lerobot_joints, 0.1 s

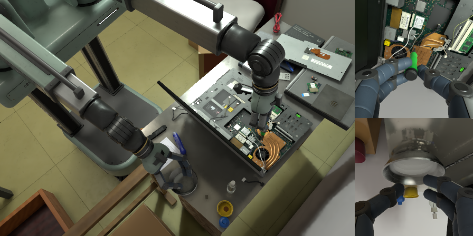R joints -3 70 70 9 -25 -102, 681 -124 45, 70 10 -71, -15 99 -1, 26, tips 0 -22 146, 12 21 146, -12 21 147. L joints -3 89 273 0 -78 -82, 789 133 140, 19 -1 -98, -8 100 -2, 6, tips 0 12 145, 12 -11 146, -12 -13 146. Torso joints 636. Camera 864 -259 828, -36 32 -87, 78 62 -10
{"right_j1.pos": -2.8, "right_j2.pos": 69.9, "right_j3.pos": 70.0, "right_j4.pos": 8.8, "right_j5.pos": -25.2, "right_j6.pos": -102.3, "right_grip.pos": 21, "right_thumb_x.pos": 0.0, "right_thumb_y.pos": -22.2, "right_thumb_z.pos": 145.5, "right_index_x.pos": 11.5, "right_index_y.pos": 20.9, "right_index_z.pos": 146.5, "right_middle_x.pos": -11.5, "right_middle_y.pos": 21.5, "right_middle_z.pos": 146.8, "left_j1.pos": -2.9, "left_j2.pos": 89.5, "left_j3.pos": 273.4, "left_j4.pos": -0.2, "left_j5.pos": -78.3, "left_j6.pos": -82.3, "left_grip.pos": 5, "left_thumb_x.pos": 0.0, "left_thumb_y.pos": 11.5, "left_thumb_z.pos": 145.4, "left_index_x.pos": 11.5, "left_index_y.pos": -10.6, "left_index_z.pos": 146.0, "left_middle_x.pos": -11.5, "left_middle_y.pos": -13.0, "left_middle_z.pos": 145.8, "t1.pos": 636.2}

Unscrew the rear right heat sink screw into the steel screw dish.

{"right_j1.pos": -2.8, "right_j2.pos": 69.9, "right_j3.pos": 70.2, "right_j4.pos": 8.8, "right_j5.pos": -25.2, "right_j6.pos": -102.3, "right_grip.pos": 21, "right_thumb_x.pos": 0.0, "right_thumb_y.pos": -22.0, "right_thumb_z.pos": 145.5, "right_index_x.pos": 11.5, "right_index_y.pos": 21.1, "right_index_z.pos": 146.3, "right_middle_x.pos": -11.5, "right_middle_y.pos": 21.2, "right_middle_z.pos": 146.7, "left_j1.pos": -2.6, "left_j2.pos": 89.3, "left_j3.pos": 275.2, "left_j4.pos": -0.3, "left_j5.pos": -78.3, "left_j6.pos": -42.4, "left_grip.pos": 0, "left_thumb_x.pos": 0.0, "left_thumb_y.pos": -3.3, "left_thumb_z.pos": 138.4, "left_index_x.pos": 11.5, "left_index_y.pos": -0.5, "left_index_z.pos": 142.1, "left_middle_x.pos": -11.5, "left_middle_y.pos": 1.9, "left_middle_z.pos": 139.2, "t1.pos": 635.9}
